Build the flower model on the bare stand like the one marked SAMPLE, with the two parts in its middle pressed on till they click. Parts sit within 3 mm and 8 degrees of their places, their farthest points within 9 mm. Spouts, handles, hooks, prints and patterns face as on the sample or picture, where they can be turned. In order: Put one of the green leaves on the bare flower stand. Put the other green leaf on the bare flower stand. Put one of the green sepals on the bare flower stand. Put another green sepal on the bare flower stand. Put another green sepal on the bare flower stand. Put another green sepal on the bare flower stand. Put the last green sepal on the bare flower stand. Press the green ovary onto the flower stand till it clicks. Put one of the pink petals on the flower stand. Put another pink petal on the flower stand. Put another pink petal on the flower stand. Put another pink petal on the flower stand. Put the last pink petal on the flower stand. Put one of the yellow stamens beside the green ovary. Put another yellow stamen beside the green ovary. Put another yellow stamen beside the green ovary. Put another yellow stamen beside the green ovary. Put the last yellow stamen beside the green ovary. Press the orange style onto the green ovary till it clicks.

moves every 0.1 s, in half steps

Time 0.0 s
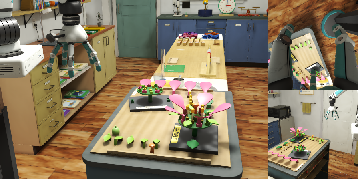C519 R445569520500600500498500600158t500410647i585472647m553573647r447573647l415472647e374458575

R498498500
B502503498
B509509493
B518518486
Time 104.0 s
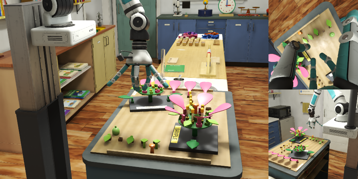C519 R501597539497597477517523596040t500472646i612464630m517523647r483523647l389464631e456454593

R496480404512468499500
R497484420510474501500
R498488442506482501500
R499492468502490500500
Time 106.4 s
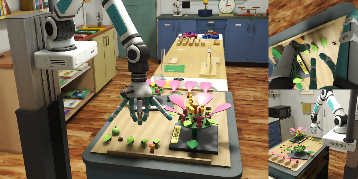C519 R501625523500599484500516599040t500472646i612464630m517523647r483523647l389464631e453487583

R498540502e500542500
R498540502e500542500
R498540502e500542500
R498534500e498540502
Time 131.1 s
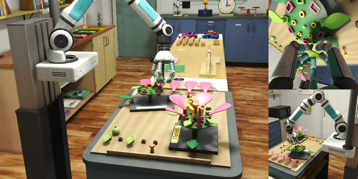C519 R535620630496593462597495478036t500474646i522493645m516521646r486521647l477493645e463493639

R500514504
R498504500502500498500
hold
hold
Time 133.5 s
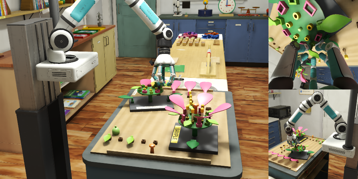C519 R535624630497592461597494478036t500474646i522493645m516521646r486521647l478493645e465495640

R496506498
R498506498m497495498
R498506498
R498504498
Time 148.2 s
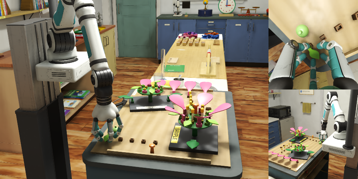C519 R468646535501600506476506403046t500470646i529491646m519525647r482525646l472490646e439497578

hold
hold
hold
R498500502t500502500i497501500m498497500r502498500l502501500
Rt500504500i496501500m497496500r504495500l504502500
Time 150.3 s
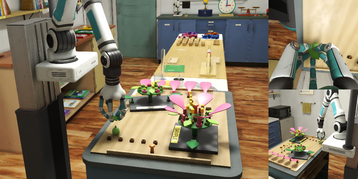C519 R475632556498600504552504415037t500473647i519494644m516521647r484521647l481494644e438486595

R533474601500406498500
R533476601500406498500
R531476601500406498500
R531476599502406500500t500507497i498499500m493495497r507495497l502499500
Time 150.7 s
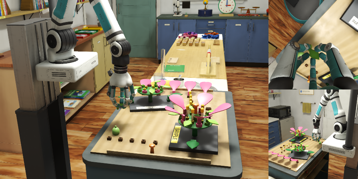C519 R482627578497600500595503470037t500473647i519494644m516521647r484521647l481494644e437481609

R531474599502408500500
R533474599502408498500
R533476601502406498500
R531476601502406500500
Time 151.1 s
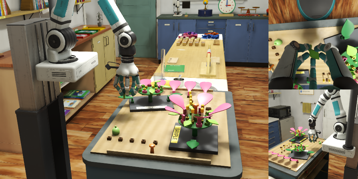C519 R489622600497600498592503539037t500473647i518493645m516521647r484521647l482493644e434478620

R533476599502406500500
R533474597504406498500
R533474599504406498500
R533474599504406500500
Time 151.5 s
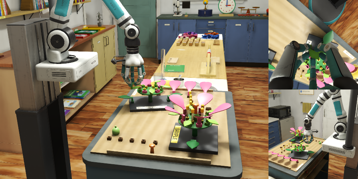C519 R496617622499600497544503590037t500473647i518493645m516521647r484521647l482493644e431477627

R535476599504406500500
R535476597504408500500
R532480593504408500500
R529490585502408500500
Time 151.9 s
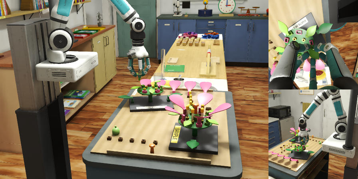C519 R503613643500600498476501597037t500473647i518493645m516521647r484521647l482493644e432477632

R520516558502418500500
R509540529502434500500
R503544508504460500500
R498534500502482500500i499501499m493496497r506495497l501501499
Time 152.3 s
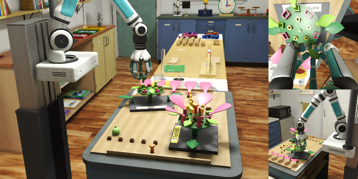C519 R506620649500600500439500579037t500473647i518493645m516521647r484521647l482493644e440480636

R498518496
hold
hold
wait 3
R496498496
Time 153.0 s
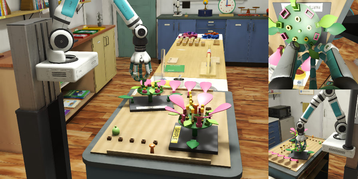C519 R506622649500600499438501578038t500473647i518494644m516521647r484521647l482493644e442480636

hold
hold
Ri499500499m493495497r507496497l502500499
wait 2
R496500498499498494500
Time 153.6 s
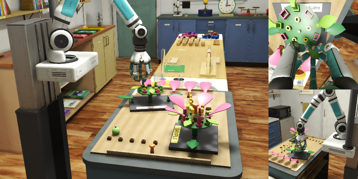C519 R505622649501600499438501578038t500473646i518494644m516521647r484521647l482493644e441480636

R494502501497498490500
R494506503497500492500
R496510500
hold
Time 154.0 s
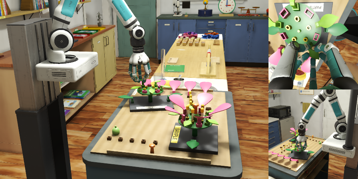C519 R505623649505600498438505578038t500473646i518494644m516521647r484521647l482493644e441480637

hold
hold
R498506498t500508497i497500500m492493496r508494497l503500499
R498512498t500512495i493502497m489489493r511490494l508502496
R500512498t500512494i492502496m488488492r512489493
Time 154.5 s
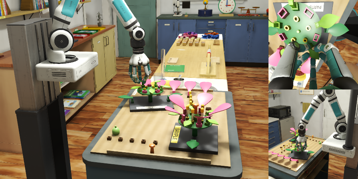C519 R505625649505600498438505578037t500474646i517494644m516521647r484521647l483493643e442481637

R498510498
hold
hold
hold
R498502498t500508497i496501498m491491495r510491495l505502498
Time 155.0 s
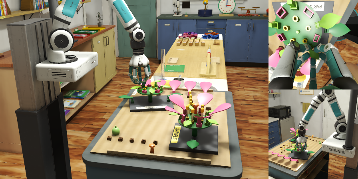C519 R505626649505600498438505578037t500474646i516494643m516521647r484521647l483494643e443481637

R498504498t500503499i499500499m497497498r503497498l502501499
Rt500499500i501500500m500501500r500501500l499500500
R498500498
R496488498t500499500m500501500r500501500l499499500
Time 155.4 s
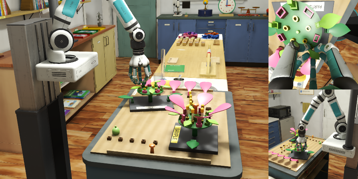C519 R505626649505600498438505578040t500473646i518494644m517523647r483523647l482494643e443481637

R493472495t500499500i501499500r500501500l499499500
R484456480t500498500i502499500m501502500r499502500l498499500
R473448457i504498501l496499501
R465462421500504500500i508498502l493498502
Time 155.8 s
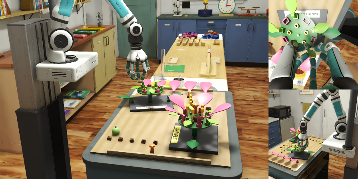C519 R501617642506600498438505578044t500471646i520493644m518524647r482524647l479493644e434478634

R462484393500508502500i508498502r500501499l493498502
R465506381500510502500i507498502l494499502
R469520377500510502500t500499501l496499502
R471526376500510502500l497500501
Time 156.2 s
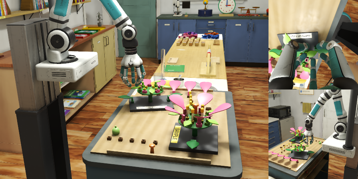C519 R494619617504600499444503583045t500470646i528491646m518524647r482525646l473491646e429476627

R470528374500510502500
R470528374498512502500l499500500
R470528374498512502500i501500500
R471528376498512502500
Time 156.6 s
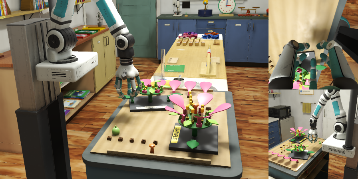C519 R488625591502600500451501587045t500469647i528490646m518524647r482525646l472491646e434478618

R469528377498512502500
R465532377498510502500
R463536379500510502500
R460538390500510502500
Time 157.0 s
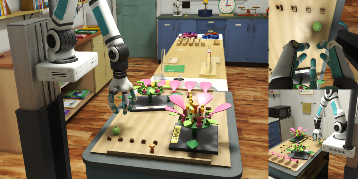C519 R481632565501600501458500591045t500469647i529490646m518524647r482525646l472491646e439483604

R460536404498510502500
R468528429498508502500
R479520454
R490510479498502500500
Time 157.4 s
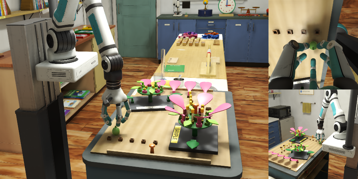C519 R475638551500600501462499593045t500469647i529490646m518524647r482525646l472491646e440488593

R495502494
hold
hold
hold
hold
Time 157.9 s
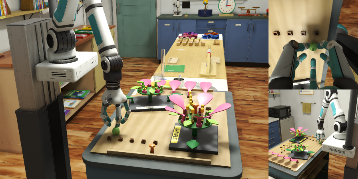C519 R475638551500600500463500593045t500469647i529490646m518524647r482525646l472491646e440489592

R500500502
hold
hold
R498498502
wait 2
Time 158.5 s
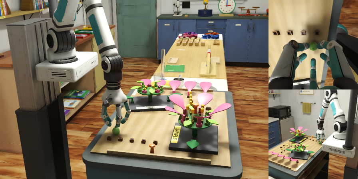C519 R476638551500600500463500593045t500469647i529490646m518524647r482525646l472491646e441489592

R498510500
R498522498
R498530498
R498530500
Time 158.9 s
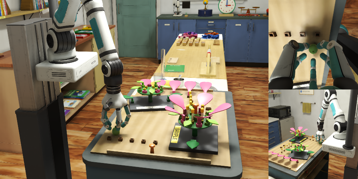C519 R475643551500600500463500593045t500469647i529490646m518524647r482525646l472491646e443491590

R498526502
R498520500
R498512500
hold
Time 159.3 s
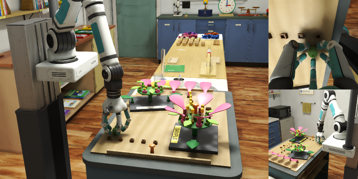C519 R476647551500600500463500593045t500469647i529490646m518524647r482525646l472491646e445494587

hold
R498498502
Rt500503499i499500500m498498499r501499500l501500500
R498500500t500506499i496501500m496495499r503496500l505501500
Rt500509499i493503500m494492499r505493500l508502500
R498500500t500511500i490503500m493491500r506491500l510503500
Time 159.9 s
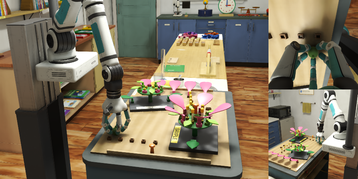C519 R476647551500600500463500593033t500476646i525492646m514519646r485521647l476492647e445494587

Rt500507500i490504500m497496500r506492500l507502500
Rt500498500i496501500m501500500r501498500l502501500
R498498502t500502499i499501499m497496498r502497498l503501498
R500484502t500506497i494502496m494492496r505493495l508503496
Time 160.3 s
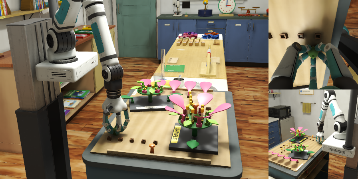C519 R476647551500600500463500593029t500478647i521493647m513518647r487518647l479493647e445494587

R503468508t500510496i490504494m491489494r507490494l512504494
R516456537500496500500t500510495i488504493m491489493r508489493l513505493
R532452569500492500500i489504494
R544454592500492500500t500509496
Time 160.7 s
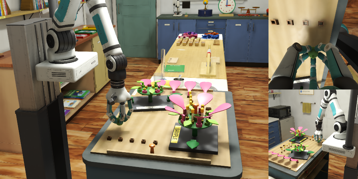C519 R481638561500600500459500591027t500479646i520493646m512517647r487518647l479493647e443488595

R549458603500490500500
R551460605500490500500
R551460605502490500500
R551460605502490500500
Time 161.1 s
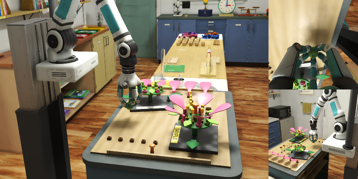C519 R492629584500600499453500588027t500479646i520493646m512517647r487518647l479493647e442483610

R551460605502490500500
R551460605502490500500
R553458605502488500500
R553458605502488498500
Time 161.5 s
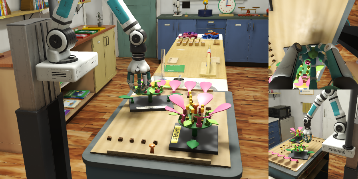C519 R503621607499600499446501584027t500479646i520493646m512517647r487518647l480493647e440480621

R551460605502490498500
R551464605502490500500
R551474601502490500500
R541506578502492500500
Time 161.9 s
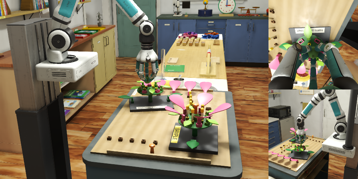C519 R514615629500600499440501580027t500479646i520493646m512517647r487518647l479493647e441480629

R526534552502494500500
R513542525502496500500
R503532508
R498518500
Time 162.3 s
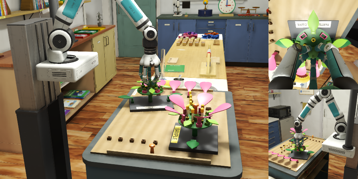C519 R517623634499600499438500578027t500479646i520493646m512517647r487518647l480493647e449484631

hold
hold
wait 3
R496498496
hold
